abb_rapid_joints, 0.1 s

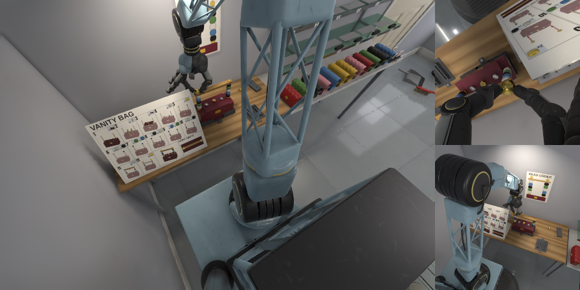R joints 19 15 14 116 -5 49 -60, 599 -59 230, 0 0 -100, 53 85 0, 21, tips 0 -24 176, 30 121 160, 0 20 178, -30 121 160. Torso joints 463. Camera -1 170 798, 44 -25 -86, -49 -87 0
MoveAbsJ [18.5,14.9,14.0,116.5,-4.6,49.3,-60.2], vmax, fine, tool0;
g_MoveTo 20.8;
Set_thumb [0.0,-23.7,176.0];
Set_index [30.3,121.1,160.2];
Set_middle [0.0,20.4,178.1];
Set_ring [-30.3,121.0,160.3];
Set_torso [463.2];

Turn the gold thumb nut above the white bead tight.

MoveAbsJ [16.2,14.8,11.3,116.5,-3.7,49.1,-45.6], vmax, fine, tool0;
g_MoveTo 3.2;
Set_thumb [0.0,-9.7,171.0];
Set_index [30.3,120.1,160.2];
Set_middle [0.0,2.4,171.1];
Set_ring [-30.3,120.0,160.3];
